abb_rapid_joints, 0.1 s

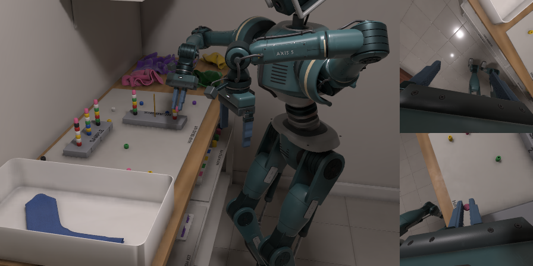R joints 51 73 -56 135 -107 66 15, 388 -201 138, 36 36 -86, 71 -70 1, 14. L joints -29 131 33 103 124 -80 32, 428 311 278, 0 0 -100, 0 -100 0, 110. Torso joints 435. Base. Camera 942 1213 805, -37 -81 -46, -91 41 1
T_ROB_R: MoveAbsJ [51.5,73.0,-55.8,135.4,-107.5,65.7,14.8], vmax, fine, tool0;
T_ROB_R: g_MoveTo 13.8;
T_ROB_L: MoveAbsJ [-29.1,130.9,33.4,103.3,123.8,-80.0,32.3], vmax, fine, tool0;
T_ROB_L: g_MoveTo 110.0;
Set_torso [434.8];
Set_base [0.0,0.0,0.0];

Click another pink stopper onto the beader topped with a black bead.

T_ROB_R: MoveAbsJ [51.5,84.0,-52.4,135.6,-94.6,62.0,1.7], vmax, fine, tool0;
T_ROB_R: g_MoveTo 6.7;
